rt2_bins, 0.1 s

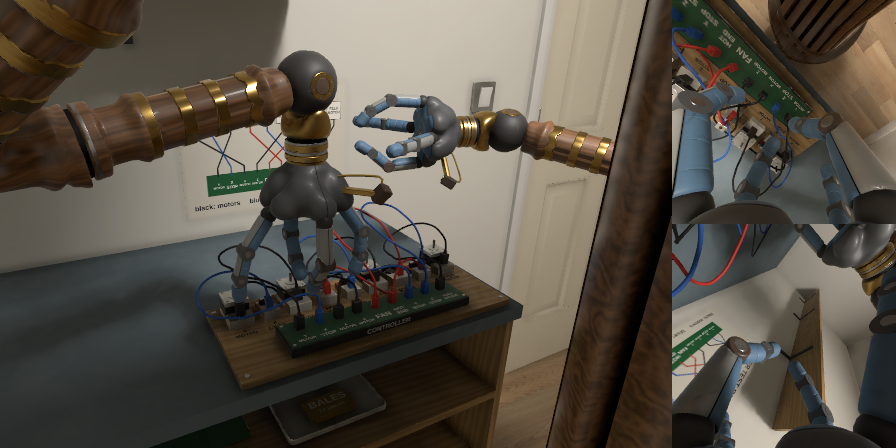R 583 -77 278, 33 94 0, 0 0 100, 23, tips 0 -21 178, 146 0 157, 0 21 179, -146 0 157. L 414 120 108, 1 1 -100, -100 0 -1, 25, tips 0 23 179, 83 0 179, 0 -22 179, -104 0 180. Base. Camera -176 386 451, 82 -44 -37, -47 -88 1

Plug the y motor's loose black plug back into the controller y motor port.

0 128 128 128 128 128 128 225 128 128 128 128 128 128 128 128 128 128 128 128 128 128 129 128 128 128 222 128 128 128 128 128 128 128 128 128 130 128 128 128 128 128
